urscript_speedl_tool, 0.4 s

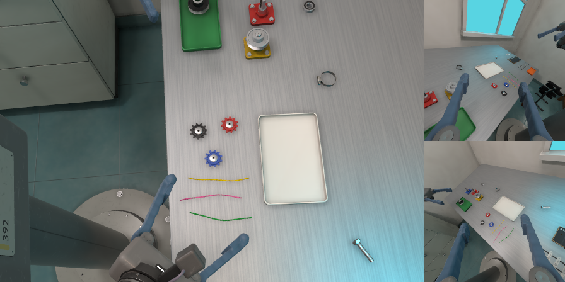R -41 597 90, 38 65 66, 77 18 -61, 123. L -109 711 571, 63 32 -71, -71 -13 -69, 119. Camera 959, -4 94 32, 100 5 0

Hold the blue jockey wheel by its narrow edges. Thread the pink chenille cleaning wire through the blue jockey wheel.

speedl(in_tool([-0.129, -0.015, 0.173, -0.26, -0.35, 0.09]), a=5) # right
rq_move(89) # right
speedl(in_tool([-0.055, 0.062, 0.166, 0.13, -0.34, -0.02]), a=5) # left
rq_move(54) # left
